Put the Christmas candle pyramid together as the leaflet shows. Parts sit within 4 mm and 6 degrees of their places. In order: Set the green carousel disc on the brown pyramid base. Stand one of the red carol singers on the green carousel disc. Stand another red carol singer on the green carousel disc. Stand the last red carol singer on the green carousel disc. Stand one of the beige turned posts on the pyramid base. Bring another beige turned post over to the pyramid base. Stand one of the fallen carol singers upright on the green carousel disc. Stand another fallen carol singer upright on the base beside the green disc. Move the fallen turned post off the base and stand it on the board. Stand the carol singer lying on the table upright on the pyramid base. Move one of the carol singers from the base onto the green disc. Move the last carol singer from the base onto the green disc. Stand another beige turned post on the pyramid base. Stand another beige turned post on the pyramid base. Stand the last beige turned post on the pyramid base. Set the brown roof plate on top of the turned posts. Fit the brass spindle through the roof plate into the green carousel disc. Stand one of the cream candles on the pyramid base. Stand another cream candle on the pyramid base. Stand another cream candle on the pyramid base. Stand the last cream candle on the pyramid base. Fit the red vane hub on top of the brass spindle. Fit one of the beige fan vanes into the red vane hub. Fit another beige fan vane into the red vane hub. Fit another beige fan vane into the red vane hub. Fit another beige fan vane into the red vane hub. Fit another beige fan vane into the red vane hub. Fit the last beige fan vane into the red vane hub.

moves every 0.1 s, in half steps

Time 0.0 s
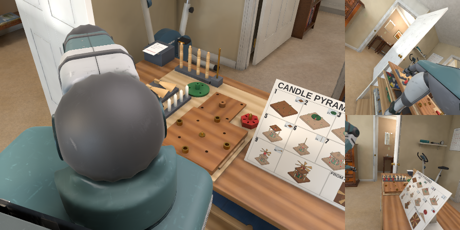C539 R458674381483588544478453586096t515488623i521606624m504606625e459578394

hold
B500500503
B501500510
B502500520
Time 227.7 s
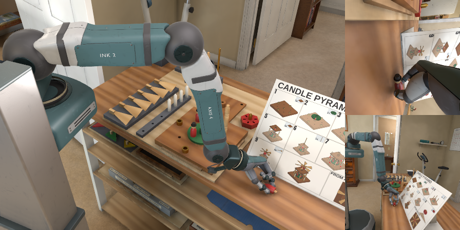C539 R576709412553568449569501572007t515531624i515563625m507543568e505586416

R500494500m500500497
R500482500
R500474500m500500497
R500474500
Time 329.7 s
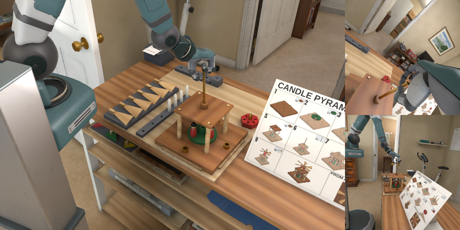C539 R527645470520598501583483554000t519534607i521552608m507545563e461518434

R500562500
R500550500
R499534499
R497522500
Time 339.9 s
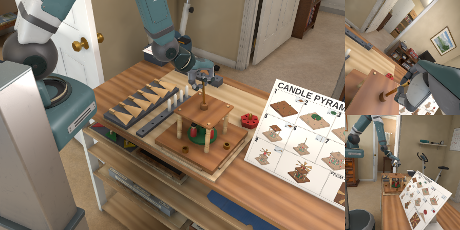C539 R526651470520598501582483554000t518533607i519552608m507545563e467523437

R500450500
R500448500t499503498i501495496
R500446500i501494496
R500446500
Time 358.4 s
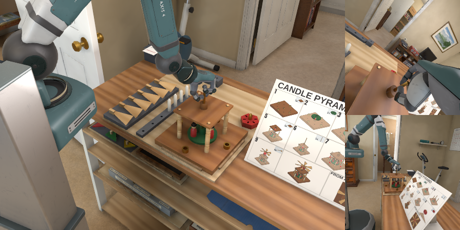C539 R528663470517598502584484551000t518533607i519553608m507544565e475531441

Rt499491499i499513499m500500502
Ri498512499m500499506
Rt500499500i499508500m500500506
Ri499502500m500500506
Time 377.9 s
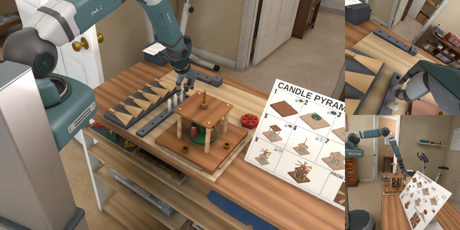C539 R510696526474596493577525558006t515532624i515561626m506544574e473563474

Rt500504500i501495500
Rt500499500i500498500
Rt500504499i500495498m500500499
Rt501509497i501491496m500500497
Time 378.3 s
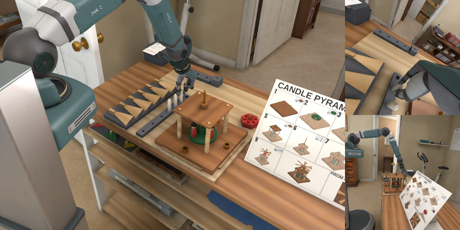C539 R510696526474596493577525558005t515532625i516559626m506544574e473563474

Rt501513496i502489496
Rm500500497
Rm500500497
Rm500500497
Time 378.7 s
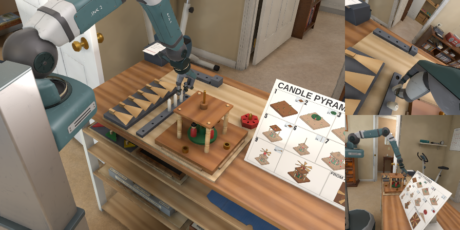C539 R510696526474596493577525558002t515534624i516558625m507544570e473563474

Ri502489496m500500497
Rm500500497
hold
R500494500m500500497
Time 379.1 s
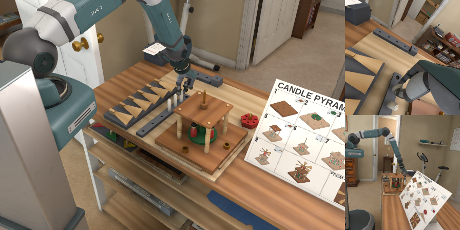C539 R510696526474596493577525558003t515534624i516558625m507544567e473563474

R500484500
R500470500m500500497
R500456500
R507444490500504500500
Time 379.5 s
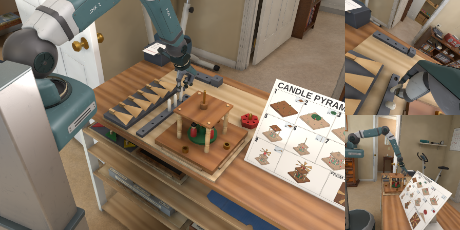C539 R510690526474596493577525558002t515534624i517558625m507544564e472559473

R520432473500508500500m500501499
R538426454500512500500
R552428436500516500500
R559434426500518500500
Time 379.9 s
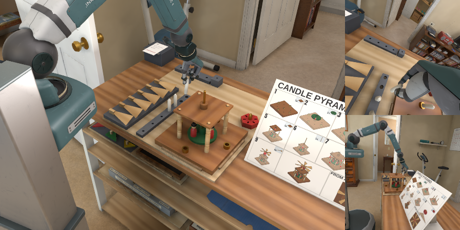C539 R517676517474596496582525552003t515534624i517558625m507545563e472547465

R563438422500520500500
R563440419500520500500
R563440419500520500500
R563438419500520500500
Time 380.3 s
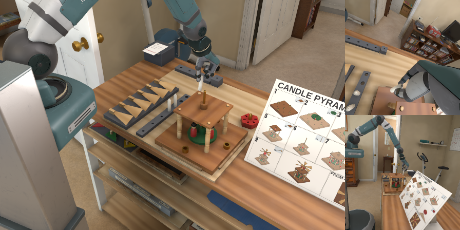C539 R529663502474596500589524540003t515534624i517558625m507545563e474538453

R561438418500520500500
R558444412500520500500
R555454406500522500500t502511497
R548472397500522500500
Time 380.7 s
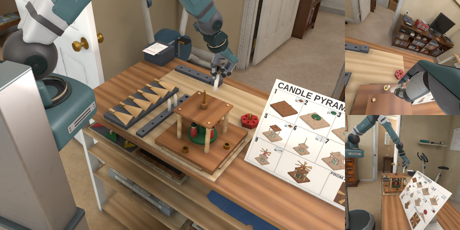C539 R541652485474596504594524526003t515534624i517558625m507545563e474531442

R538492390500522500500
R526514387500522500500
R519536389500522500500
R513552405500518500500
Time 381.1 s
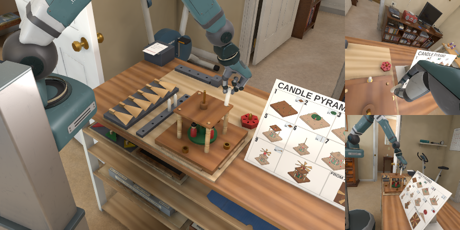C539 R547654463475596509597524510003t516534624i517558625m507545563e477530433

R508562430500514500500
R504556457
R502540480
R503522494
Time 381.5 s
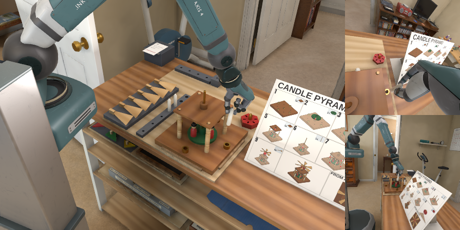C539 R548665453476596510597524504003t516534624i517558625m507545563e483535430

R500510500
R500504500500500500500
hold
hold
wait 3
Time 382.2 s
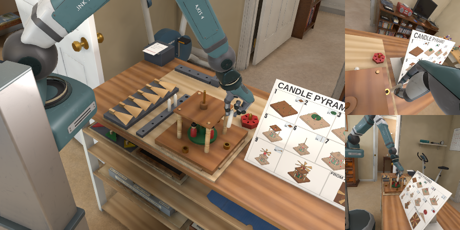C539 R548666453476597510597524504003t516534624i517558625m507545563e484536430

R499520499500498497500
R499540499500496494500
R499558501500496492500
R499564501500494492500
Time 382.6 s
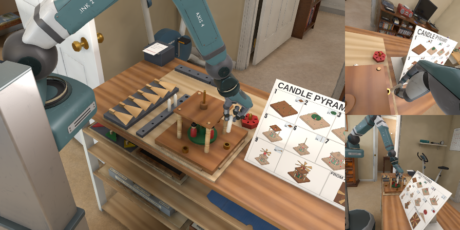C539 R548673453479597509598521506003t516534624i517558625m507545563e487541431

R497560500498494493500
R499550499500496494500
R500534500
R500520500
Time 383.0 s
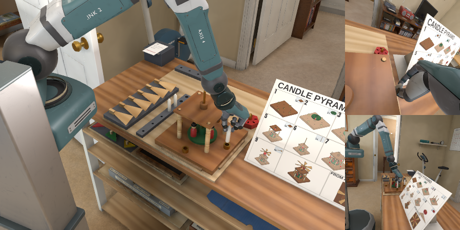C539 R548684453482598508598517509003t516534624i517558625m507545563e492548432

R500512500
R500512500
R500510500
R500508500
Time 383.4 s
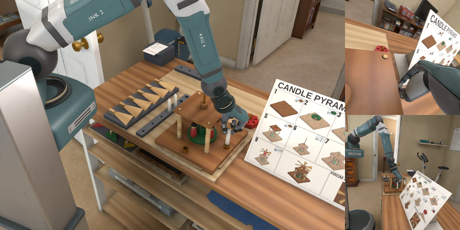C539 R548686453482598509598517509003t516534624i517558625m507545563e493550433

R500506500
R500504500
R500504500
hold
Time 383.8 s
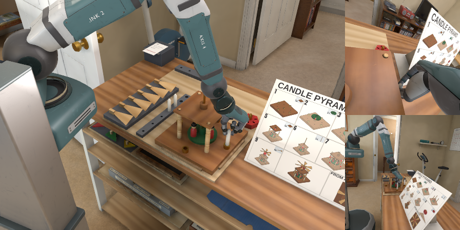C539 R548687453482598509598517509003t516534624i517558625m507545563e493551433

hold
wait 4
R500510500
R500518500
R500518500
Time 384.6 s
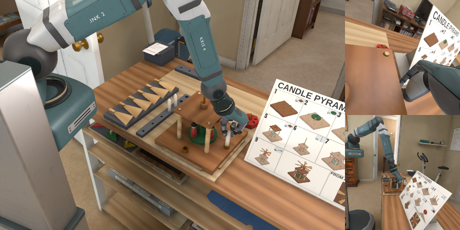C539 R548689453482598509598517509003t516534624i517558625m507545563e494553433

R500512500
R500508500
hold
hold
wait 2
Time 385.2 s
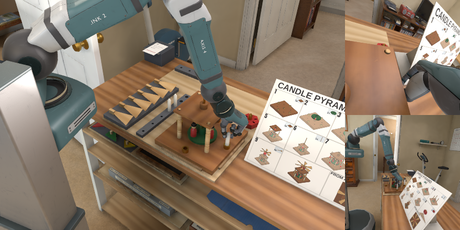C539 R548691453482598509598517509004t516533624i516559625m507545563e495554433

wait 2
Rt501506499i500495499
Rt500501500i500499500
Rt500498500i500502500
Rt500496500i500504500
Rt500495500i500507500m500500502
Rt500495500i499507500m500500504
Rt499497500i499504500m500500505
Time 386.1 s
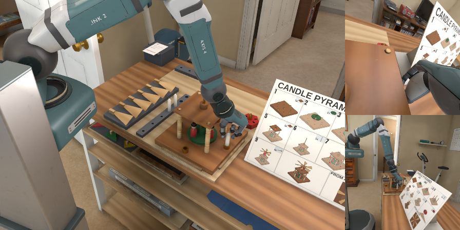C539 R548691453482598509598517509012t516528624i516565625m507545565e495554433

R500500500m500500506
Rm500499504
Rm499500503
Rm499500502
Rm500500502
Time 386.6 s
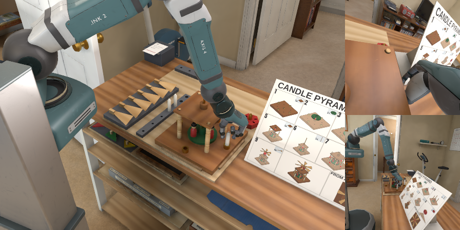C539 R548691453482598509598517509014t515527624i515567625m506544571e495554433

Rm500500502
R500494497m500500502
R501486496
R501476493
R501466490500502500500m500499501
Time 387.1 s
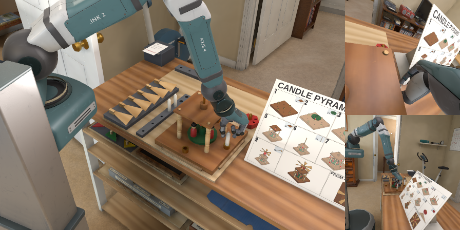C539 R548688452483598508598517509014t515527624i515567625m506544573e494552432

R501454490
R504442493499500499500
R504438501497494497500
R502442513497490497500
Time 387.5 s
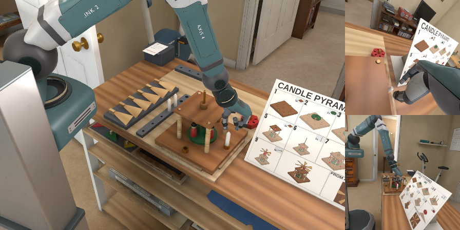C539 R549677451484598508598516509013t515527624i515567625m506543574e489544431

R502456518497490497500
R502472516
R500486508500496500500
R500494506
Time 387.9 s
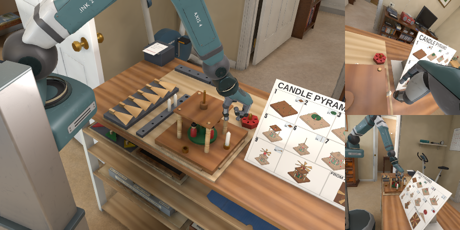C539 R549671454485599506598514514013t515527624i515567625m506543574e486539431

hold
hold
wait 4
Rt500499500i500502500m500500501
Rt500491502i500511502m499501509
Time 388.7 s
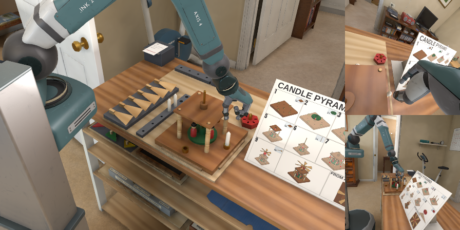C539 R549671454485599506598515514014t515526624i515568626m506543575e486539431

Rt500477502i502524502m498513534
Rt500467500i506532500m499544548
R500498500t501472497i506526497m499558539
Rt500481497i506516497m502544518
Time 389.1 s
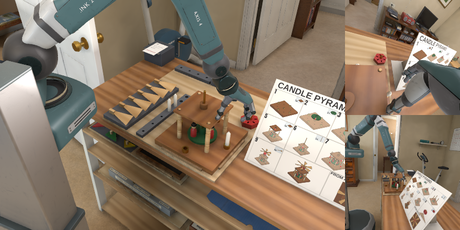C539 R549670454485599506598515514085t515494625i521600626m504589625e486539431

Ri504507498m502524502
Rm502511499
hold
Rm500504500
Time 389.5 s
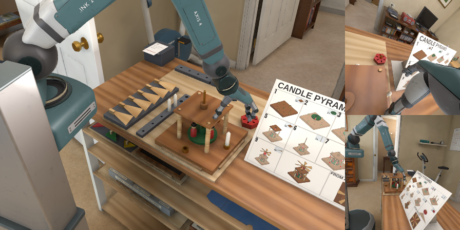C539 R549670454485599506598515514096t515488623i524606624m507606625e486539431

hold
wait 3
R496490513499494499500t500517501i500488501m500488500
R494480527496486499500
R486468550494476497500t500514501i500488500m500488500
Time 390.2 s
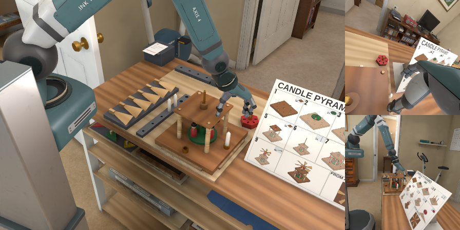C539 R548668458485599503597514520077t515503624i524594626m506596625e484538432

R478464570493468496500t500512500i500490500m500488500
R467470582491464495500t500514500i500489500m500488500
R457484583490462496500t500513500i500488500m500488500
R452494583490462496500t500511500i500489500m500488500
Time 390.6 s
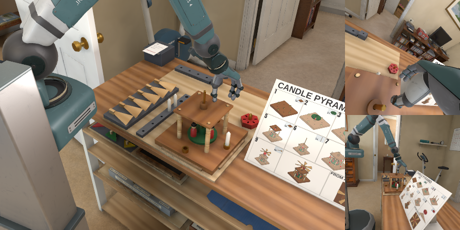C539 R541663473489599493589513544050t515517624i524581626m506582625e479534439

R449500584491462495500t500509500i500488500m500488500
R444506582491462495500t500509500i500488500m500488500
R443512581491462495500t500500499i500498500m500499500
R441518577491462495500t501505499i500497499m500497499
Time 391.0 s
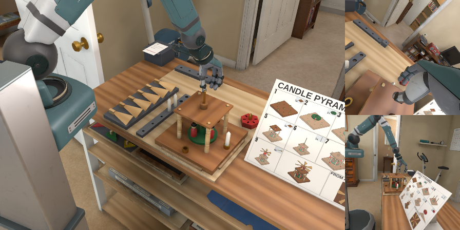C539 R531664489496599485574513566033t515524624i524571626m506572625e474534447

R440524575491462495500t501500500i500498500m500499500
R437530573491462495500t501505499i500495499m500495499
R437534570493462493500t500508498i499494499m500495499
R437540567493462493500t499500500i500499500m501500500
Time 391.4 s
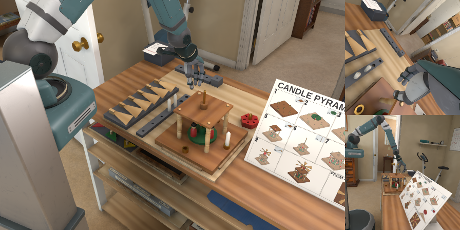C539 R519670503506598479554515583021t516530623i523565625m506567624e471537457

R435546566493462493500t500502500i500499500m500499500
R433554563493462493500t500496502i500502501m500501501
R434560559493462493500t500503500i500499500m500497500
R443564548494468495500t500499500i500500501m500500501
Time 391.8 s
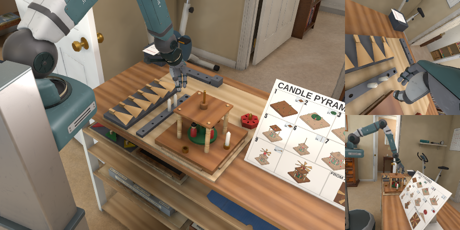C539 R507682514516596476530518593022t515529624i524566625m507567625e468545468

R459564538496476496500t500499500
R475558521i500501500
R489548509500496500500
R497536503
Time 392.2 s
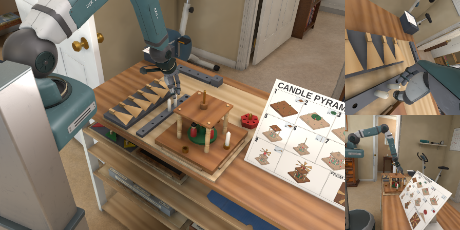C539 R503693518519595476523519595025t515527624i524567625m506567626e468555474

R499526501
R499514501
R499506501
R500502500
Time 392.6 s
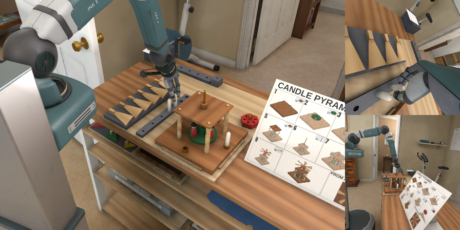C539 R503696518519595476523519595025t515527624i524567625m506567626e468558476

hold
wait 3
Rt500504500i500495500m500494499
hold
Rt500504500i500495500m500495500
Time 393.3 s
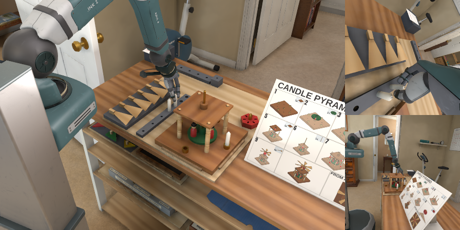C539 R503696518519595476523519595017t515530624i524563625m506562625e468558476

Rt500503500i500495500m500496500
Rt500503500i500495500m500496500
Rt500503500i500495500m500495500
Rt500504500i500495500m500495500
